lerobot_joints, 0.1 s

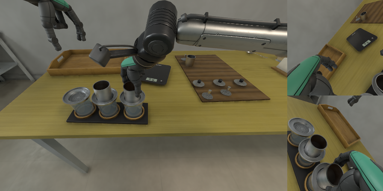R joints 123 31 -89 111 73 -70 54, 529 37 288, 2 -1 -100, 86 51 1, 49, tips 15 15 124, 24 80 125, 6 78 125, -10 43 56, -22 42 50. L joints 127 57 -77 96 90 -82 21, 601 226 418, 1 0 -100, -94 34 -1, 74, tips 15 -2 125, 24 -91 126, 6 -92 125, -10 -40 66, -21 -39 59. Torso joints 101. Base. Head 0 24. Camera 238 0 529, 73 0 -68, 0 -100 0
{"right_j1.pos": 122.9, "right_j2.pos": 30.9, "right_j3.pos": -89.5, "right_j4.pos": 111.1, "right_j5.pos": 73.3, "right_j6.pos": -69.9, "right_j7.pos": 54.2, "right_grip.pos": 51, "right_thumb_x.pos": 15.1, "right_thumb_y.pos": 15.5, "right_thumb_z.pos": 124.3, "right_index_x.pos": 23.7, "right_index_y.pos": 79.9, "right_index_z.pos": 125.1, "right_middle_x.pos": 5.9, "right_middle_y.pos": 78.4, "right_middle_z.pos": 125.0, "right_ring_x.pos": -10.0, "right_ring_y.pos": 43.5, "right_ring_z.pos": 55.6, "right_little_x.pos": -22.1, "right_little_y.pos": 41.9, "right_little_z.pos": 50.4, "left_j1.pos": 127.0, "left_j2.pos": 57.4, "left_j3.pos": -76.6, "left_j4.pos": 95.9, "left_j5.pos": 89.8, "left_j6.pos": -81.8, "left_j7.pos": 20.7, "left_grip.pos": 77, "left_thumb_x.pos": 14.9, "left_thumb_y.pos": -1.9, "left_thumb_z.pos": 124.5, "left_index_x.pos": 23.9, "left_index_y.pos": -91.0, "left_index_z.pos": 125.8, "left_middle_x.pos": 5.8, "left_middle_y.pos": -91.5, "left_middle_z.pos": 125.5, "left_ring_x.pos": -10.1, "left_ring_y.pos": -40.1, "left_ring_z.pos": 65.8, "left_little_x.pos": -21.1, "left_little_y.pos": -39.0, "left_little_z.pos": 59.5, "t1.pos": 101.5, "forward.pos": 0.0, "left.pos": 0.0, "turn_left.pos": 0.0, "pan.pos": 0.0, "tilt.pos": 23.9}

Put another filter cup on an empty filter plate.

{"right_j1.pos": 122.8, "right_j2.pos": 30.9, "right_j3.pos": -89.5, "right_j4.pos": 111.1, "right_j5.pos": 73.2, "right_j6.pos": -69.9, "right_j7.pos": 54.2, "right_grip.pos": 52, "right_thumb_x.pos": 15.1, "right_thumb_y.pos": 14.3, "right_thumb_z.pos": 124.3, "right_index_x.pos": 23.6, "right_index_y.pos": 81.2, "right_index_z.pos": 125.2, "right_middle_x.pos": 5.9, "right_middle_y.pos": 79.6, "right_middle_z.pos": 125.2, "right_ring_x.pos": -10.2, "right_ring_y.pos": 43.7, "right_ring_z.pos": 55.5, "right_little_x.pos": -21.6, "right_little_y.pos": 41.5, "right_little_z.pos": 50.7, "left_j1.pos": 127.0, "left_j2.pos": 57.4, "left_j3.pos": -76.6, "left_j4.pos": 95.8, "left_j5.pos": 89.8, "left_j6.pos": -81.8, "left_j7.pos": 20.7, "left_grip.pos": 78, "left_thumb_x.pos": 15.0, "left_thumb_y.pos": -2.0, "left_thumb_z.pos": 124.5, "left_index_x.pos": 23.9, "left_index_y.pos": -91.2, "left_index_z.pos": 125.8, "left_middle_x.pos": 5.7, "left_middle_y.pos": -91.7, "left_middle_z.pos": 125.5, "left_ring_x.pos": -10.2, "left_ring_y.pos": -39.9, "left_ring_z.pos": 65.8, "left_little_x.pos": -20.7, "left_little_y.pos": -39.0, "left_little_z.pos": 59.5, "t1.pos": 101.5, "forward.pos": 0.1, "left.pos": -0.2, "turn_left.pos": 0.0, "pan.pos": 0.0, "tilt.pos": 23.9}
